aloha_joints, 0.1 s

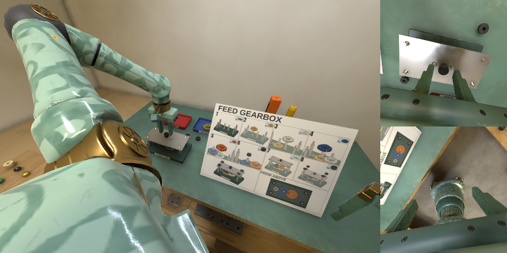R joints 123 18 -96 107 -101 103 -126, 411 -27 249, 0 0 -100, 0 -100 0, 110. L joints 39 123 -62 121 121 -62 57, 256 542 117, 0 1 -100, -64 77 1, 38. Torso joints 277. Base. Head 62 39. Camera 132 76 523, 37 69 -63, 88 -47 0
[0.675, 2.155, -1.076, 2.110, 2.109, -1.077, 0.999, 0.35, 2.150, 0.319, -1.682, 1.863, -1.755, 1.789, -2.193, 1.00, 0.277, 0.000, 0.000, 0.000, 1.082, 0.677]

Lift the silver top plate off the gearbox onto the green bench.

[0.670, 2.124, -1.101, 2.109, 2.056, -1.047, 1.019, 0.35, 2.148, 0.320, -1.682, 1.863, -1.755, 1.788, -2.194, 1.00, 0.277, 0.000, 0.000, 0.000, 1.081, 0.677]
